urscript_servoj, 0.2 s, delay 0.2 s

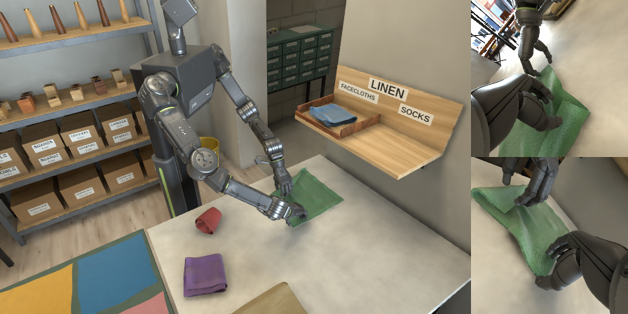R joints 48 24 -73 39 119 -40 -86, 585 -160 24, 8 10 -99, 41 90 13, 42, tips 12 12 104, 18 67 105, 3 67 105, -10 67 102, -23 69 92. L joints 28 8 -54 77 22 -55 8, 489 -50 52, -4 4 -100, -74 67 6, 32, tips 13 -17 104, 17 -62 105, 4 -62 105, -10 -62 102, -23 -64 92. Torso joints 830. Base. Camera 756 -932 907, -38 72 -58, 90 42 -8
servoj([0.8424, 0.4239, -1.2687, 0.6892, 2.0754, -0.6979, -1.5036]) # right
rq_move(121) # right
set_thumb([0.012, 0.012, 0.104]) # right
set_index([0.018, 0.067, 0.105]) # right
set_middle([0.003, 0.067, 0.105]) # right
set_ring([-0.010, 0.067, 0.102]) # right
set_little([-0.023, 0.069, 0.092]) # right
servoj([0.4836, 0.1325, -0.9379, 1.3462, 0.3795, -0.9647, 0.1438]) # left
rq_move(153) # left
set_thumb([0.013, -0.017, 0.104]) # left
set_index([0.017, -0.062, 0.105]) # left
set_middle([0.004, -0.062, 0.105]) # left
set_ring([-0.010, -0.062, 0.102]) # left
set_little([-0.023, -0.064, 0.092]) # left
set_torso([0.830])
set_base([0.000, 0.000, 0.0000])

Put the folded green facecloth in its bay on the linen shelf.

servoj([0.8253, 0.4046, -1.2586, 0.6630, 2.0701, -0.6645, -1.5200]) # right
set_thumb([0.013, 0.012, 0.104]) # right
servoj([0.4841, 0.1320, -0.9378, 1.3449, 0.3801, -0.9643, 0.1433]) # left
rq_move(152) # left
set_thumb([0.013, -0.016, 0.104]) # left
set_index([0.017, -0.061, 0.105]) # left
set_middle([0.004, -0.061, 0.105]) # left
set_ring([-0.011, -0.063, 0.102]) # left
set_base([0.000, 0.000, -0.0001])
